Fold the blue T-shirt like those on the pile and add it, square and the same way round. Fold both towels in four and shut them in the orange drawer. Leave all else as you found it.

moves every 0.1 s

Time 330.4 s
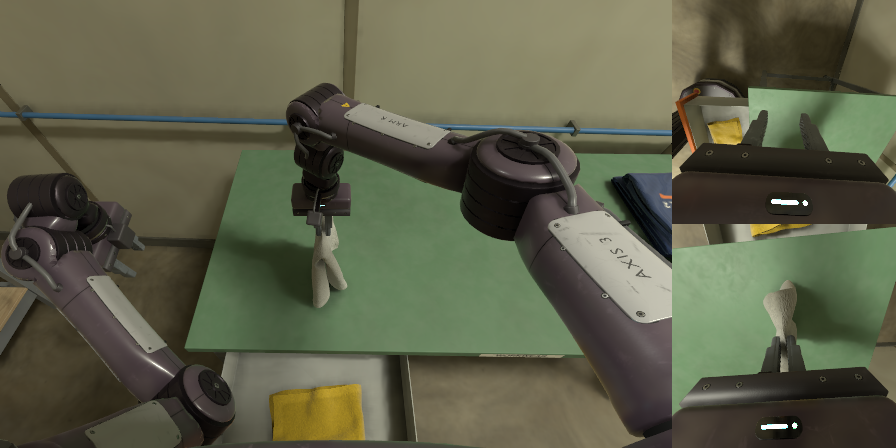C552 R491647354500600500400500500009e544562305 L400641332501599514501486599045e451621262 E500552

hold
hold
hold
hold
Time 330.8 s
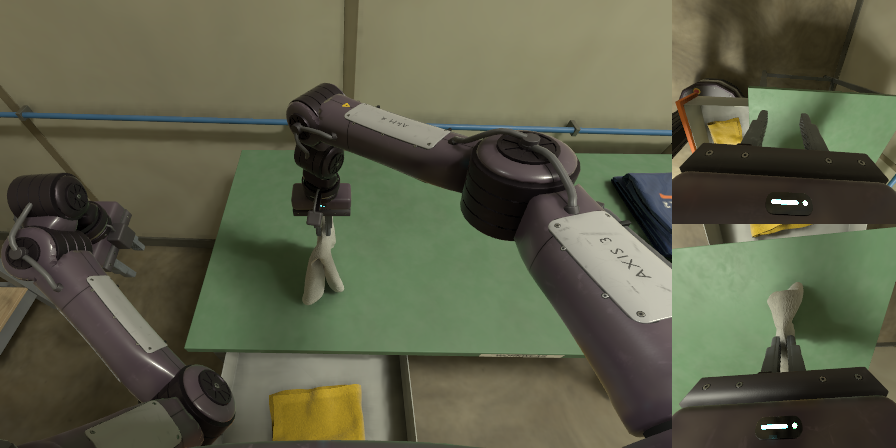C552 R491647354500600500400500500009e544562305 L400641331501599514501486599045e451621262 E500552

hold
hold
B497501500
B485504500
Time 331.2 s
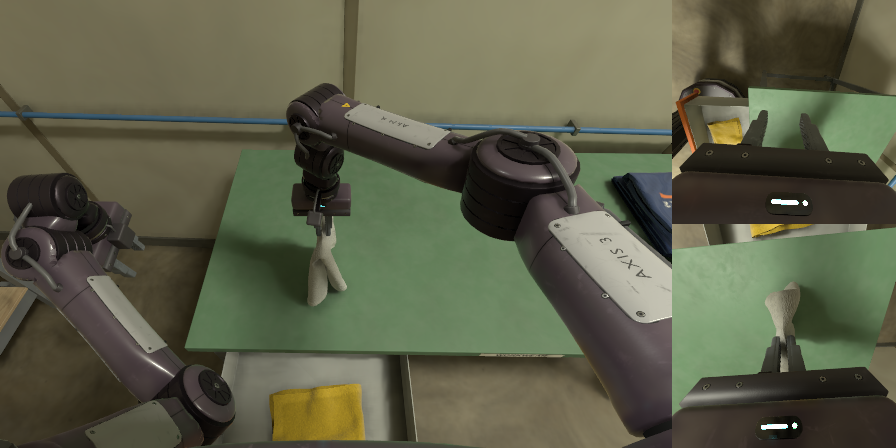C552 R491648354500600500400500500009e544562305 L400641331501599514501486599045e451621262 E500552

B470508500
B460510500
B459510501
B467508501
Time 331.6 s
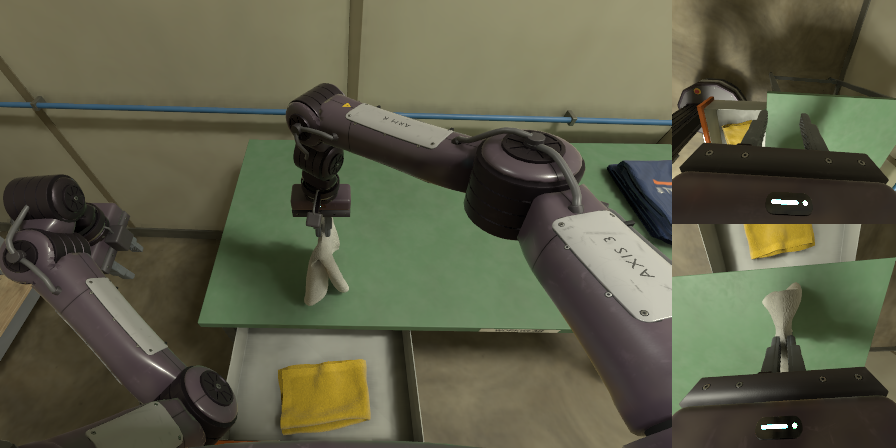C552 R491647354500600501400500500009e546562309 L400640331501599515501485599045e453621266 E500552

B483505500
hold
hold
hold
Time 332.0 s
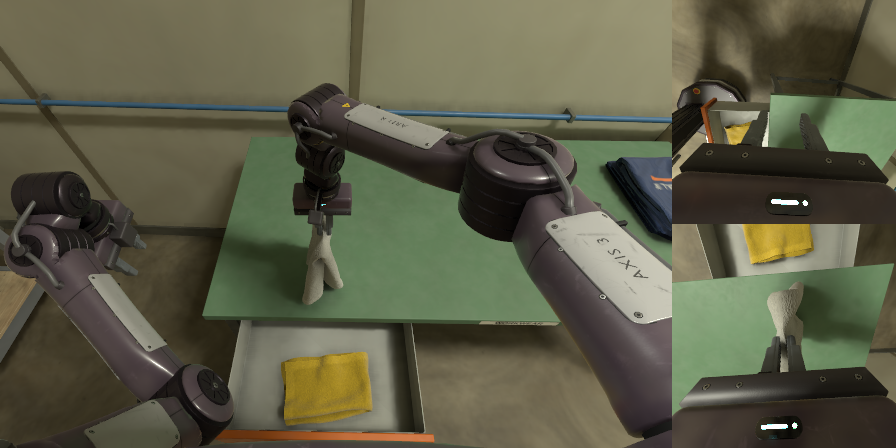C552 R492648354500600500400500501009e543562304 L400641332501599514501486599045e451621261 E500552

hold
hold
hold
hold
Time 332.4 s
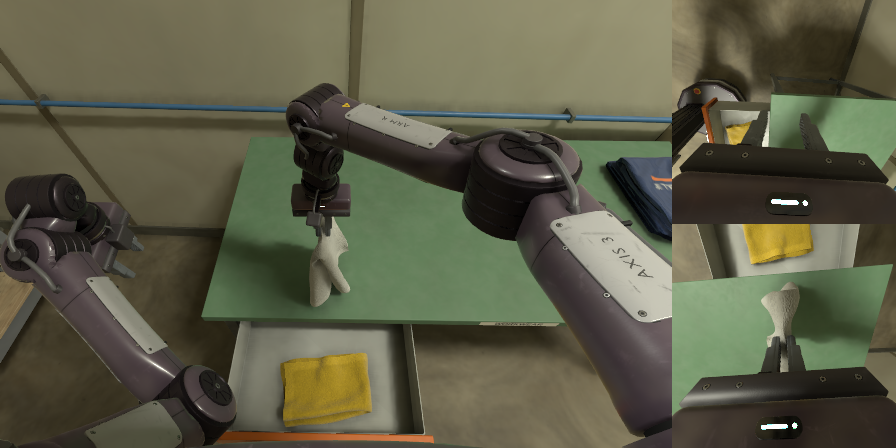C552 R491647354500600501400500500009e544562307 L400640331501599515501485599045e452621263 E500552

R502501501
hold
R502500500
hold
